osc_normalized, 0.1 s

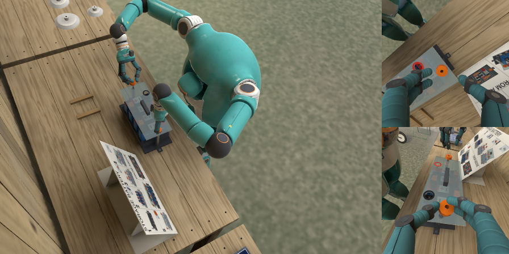R 358 -174 193, 6 79 -61, 97 9 22, 18, tips 0 -19 145, 12 10 144, -12 23 147. L 366 113 206, 1 0 -100, 65 76 1, 49, tips 0 34 145, 12 -33 146, -12 -32 146. Base. Camera 779 801 1493, -35 -41 -84, -86 50 11

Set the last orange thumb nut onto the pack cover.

[0.002, -0.002, 0.001, 0.000, 0.000, 0.000, 0.96, 0.000, 0.000, 0.000, 0.000, 0.000, 0.000, 0.000, 0.000, 0.000, 0.000, 0.000, 0.000, 0.000, 0.000, 0.000, 0.22, 0.000, 0.000, 0.000, 0.000, 0.000, 0.000, 0.000, 0.000, 0.000, -0.004, -0.002, -0.010]
